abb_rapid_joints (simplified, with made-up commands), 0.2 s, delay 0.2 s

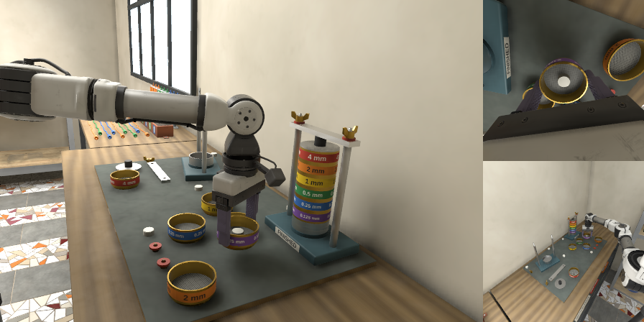R joints 56 95 -99 52 -81 85 -139, 829 -340 936, 1 0 -100, -71 -70 0, 80. Torso joints 675. Base. Camera 698 -916 1264, 21 93 -30, 98 -20 5
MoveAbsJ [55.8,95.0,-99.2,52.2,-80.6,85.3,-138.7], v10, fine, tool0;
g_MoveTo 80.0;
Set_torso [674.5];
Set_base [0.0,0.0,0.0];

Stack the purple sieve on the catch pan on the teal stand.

MoveAbsJ [60.7,98.5,-98.0,75.8,-79.8,84.1,-120.4], v500, fine, tool0;
g_MoveTo 70.0;
